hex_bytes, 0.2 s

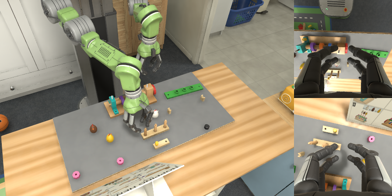R -11 750 522, 16 97 -20, -77 0 -63, 25, tips 18 -21 147, 18 20 147, -18 20 146, -18 -20 147. L 19 698 795, -1 100 0, 90 1 44, 25, tips 18 21 147, 18 -20 147, -18 -21 146, -18 21 147. Base. Camera 869, 2 75 66, 100 -2 0

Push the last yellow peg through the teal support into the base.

9296EA94278A85799CCDB80080080080080080080080080080080080080080A804800800800CD8800800800800800800800800800800800800800800800
